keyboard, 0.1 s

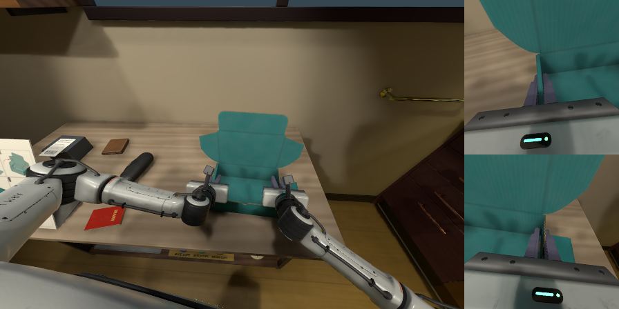R 175 508 365, 10 51 85, 99 0 -12, 13. L -63 514 380, 10 59 80, 99 0 -13, 9. Base. Head 12 45. Camera 545, 0 71 71, 100 0 0

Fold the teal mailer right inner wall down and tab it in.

L> x1
